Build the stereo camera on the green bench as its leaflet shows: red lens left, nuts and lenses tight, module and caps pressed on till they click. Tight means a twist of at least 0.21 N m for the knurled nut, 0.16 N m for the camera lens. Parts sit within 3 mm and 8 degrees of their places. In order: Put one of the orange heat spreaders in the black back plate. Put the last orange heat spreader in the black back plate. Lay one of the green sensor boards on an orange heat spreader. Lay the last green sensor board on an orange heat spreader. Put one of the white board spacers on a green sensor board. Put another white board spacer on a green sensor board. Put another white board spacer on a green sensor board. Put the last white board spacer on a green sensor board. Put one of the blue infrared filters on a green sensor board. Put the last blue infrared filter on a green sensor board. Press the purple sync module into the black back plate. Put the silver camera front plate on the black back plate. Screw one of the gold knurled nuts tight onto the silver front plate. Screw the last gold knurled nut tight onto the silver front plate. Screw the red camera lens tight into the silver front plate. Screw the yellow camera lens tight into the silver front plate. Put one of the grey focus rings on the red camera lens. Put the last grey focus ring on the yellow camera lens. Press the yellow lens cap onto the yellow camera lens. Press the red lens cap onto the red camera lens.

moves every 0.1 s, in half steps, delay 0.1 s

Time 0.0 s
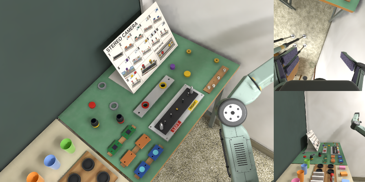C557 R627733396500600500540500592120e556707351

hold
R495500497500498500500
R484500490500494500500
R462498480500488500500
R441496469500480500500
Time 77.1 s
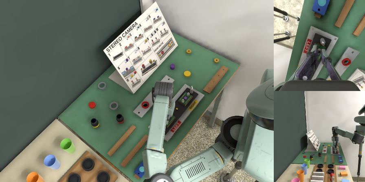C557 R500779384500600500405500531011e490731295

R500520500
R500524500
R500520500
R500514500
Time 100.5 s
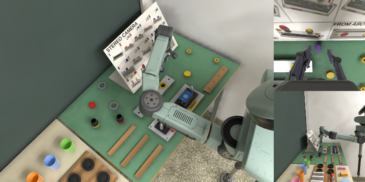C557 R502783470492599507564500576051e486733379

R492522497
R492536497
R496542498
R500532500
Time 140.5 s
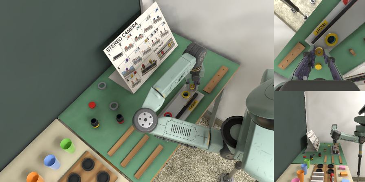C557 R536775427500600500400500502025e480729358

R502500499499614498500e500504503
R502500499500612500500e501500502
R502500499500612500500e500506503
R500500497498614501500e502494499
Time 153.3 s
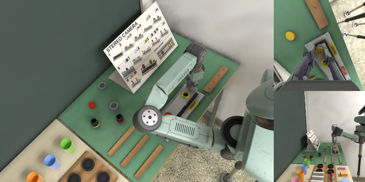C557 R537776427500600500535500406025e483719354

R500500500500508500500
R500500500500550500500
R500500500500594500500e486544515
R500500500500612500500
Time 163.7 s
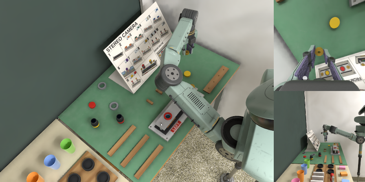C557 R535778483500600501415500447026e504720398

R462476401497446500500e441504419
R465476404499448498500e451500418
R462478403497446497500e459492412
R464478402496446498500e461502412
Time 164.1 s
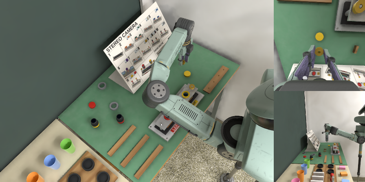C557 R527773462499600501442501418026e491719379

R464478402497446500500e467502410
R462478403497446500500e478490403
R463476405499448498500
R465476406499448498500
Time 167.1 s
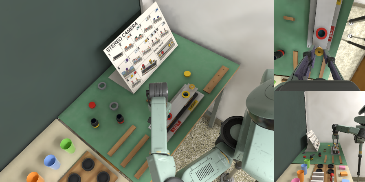C557 R495771377500600500586500448026e500719288

R500518500
R502514499
R500512500
R500508500
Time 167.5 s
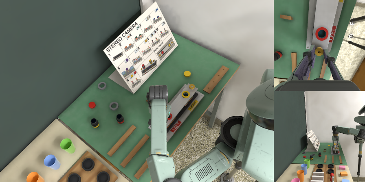C557 R495774377500600500586500448026e499721287

R500504500
hold
hold
R500502500500548500500e484532503
R500504500500594500500
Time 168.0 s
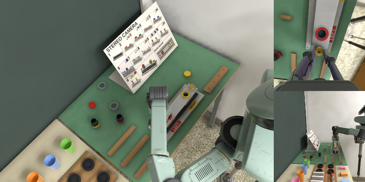C557 R495775378500600500584500445026e499721287

R500504500500612500500
R500504500500614500500e490522503
R500504500500614500500e498504501
R500504500500616500500e499504498
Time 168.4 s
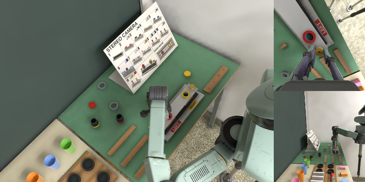C557 R495775378500600500515500401025e495730289

R500502500500612500500e503496497
R500502500500612500500e502498499
R500502500500614500500e500502500
R500502500500616500500e500500500
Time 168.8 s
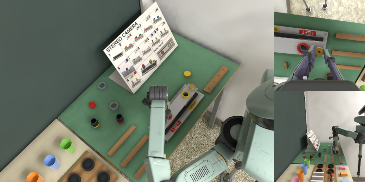C557 R495775378500600500435500424025e495729289

R500502500500614500500e497508500
R500502500500612500500e502498499
R499502498500614500500e500504500
R499502498500612500500e500502500
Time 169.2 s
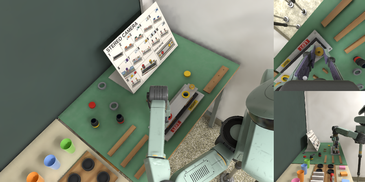C557 R495775378500600500400500499025e495730289

R499502498500612500500e500500500
R499502498498614501500e498502501
R499502498498612501500e500498503
R499502498498612501500e498502501
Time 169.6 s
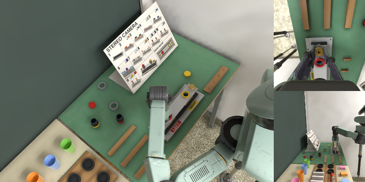C557 R495775378500600500434500575025e494730289

R499502498500612500500e502498499
R499502498500612500500e500502500
R499502498498614501500e499502498
R499502498498614501500e503490500
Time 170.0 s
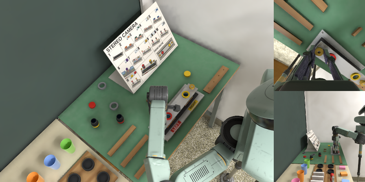C557 R495775378500600500513500599025e494730289

R499502498500612500500e502498499
R499502498500610500500e503496497
R499502498498586501500
R499502498500560500500
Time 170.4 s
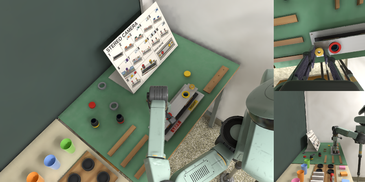C557 R496775378500600500585500553025e494730289

R499502498500530500500e496512501
hold
hold
R499502498500500500515
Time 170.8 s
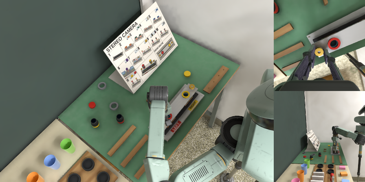C557 R496775378500600500591500541025e494732289

R499502498500500500510
hold
hold
R500500500500492500500
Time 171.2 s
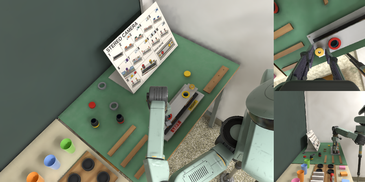C557 R495776378500600500591500541036e494732289

R498500501500452500500
R498500501498410501500
R500498500498390501500e528438492
R500498500501388502500
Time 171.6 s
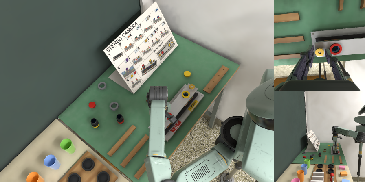C557 R495776378500600499564500577036e496727288

R500500500503386500500e517472496
R500500500502386499500e500502500
R498500501500390500500e500498503
R498498501500390500500e501498502
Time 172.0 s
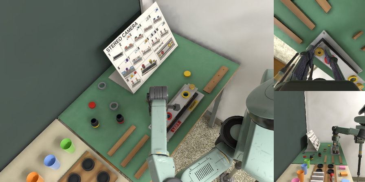C557 R495776378500600500473500596036e499720288

R500498500500388500500e499504498
R500500500500388500500e502496499
R500500500500386500500e500500497
R500500500500386500500e500500500
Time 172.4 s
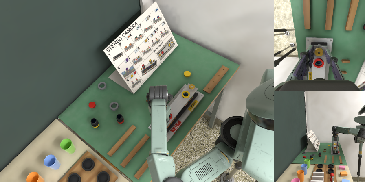C557 R495775378500600500415500553036e499719288

R500500500500388500500e500500500
R499500498500388500500e497508497
R500500500500390500500e502498499
R500500500500386500500e502496499
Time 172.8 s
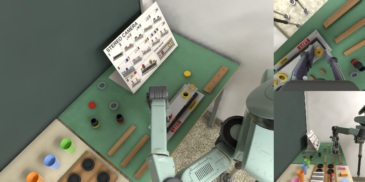C557 R495775378500600500404500471036e499720288

R502500499500386500500e499506498
R502500499500388500500e503498497
R500500500500386500500e503496500
R500498500500386500500e497504500
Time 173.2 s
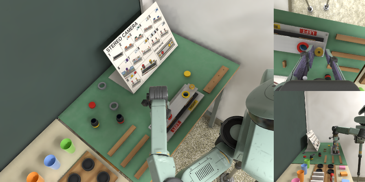C557 R495775378500600500470500405036e500719287

R500500500500388500500e500500500
R500500500500388500500e500502500
R502500499500386500500e502500499
R500500500500392500500e501494502
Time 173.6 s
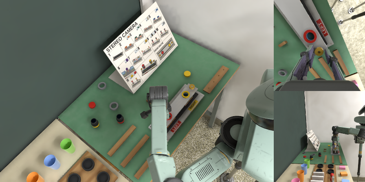C557 R495775378500600500543500410036e500720287

R500500500500416500500
R501500502500440500481e511478501
R500500500500468500500
R500500500500490500500
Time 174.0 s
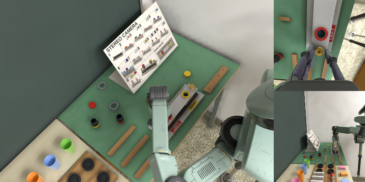C557 R495775378500600500585500447031e501716287

hold
R500500500500500500500
hold
hold
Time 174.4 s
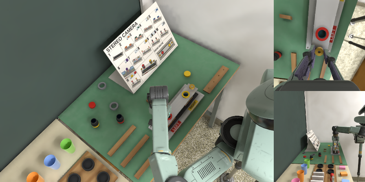C557 R495775378500600500586500449025e502716287

hold
R500500500500508500500
R500500500500548500500
R500500500500590500500
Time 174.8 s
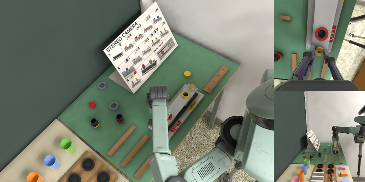C557 R495775378500600500582500443025e502716287

R500500500500610500500e468562506
R500500500500614500500
R500500500500614500500e484534506
R500500500500610500500e493516504
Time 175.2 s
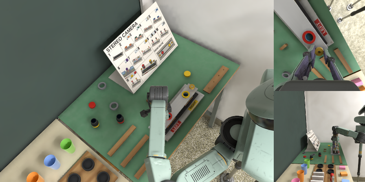C557 R495775378500600500514500401025e496728288

R500500500500612500500e498504501
R500500500499612498500e498500501
R500500500500614500500e500500500
R499500498500612500500e502498499
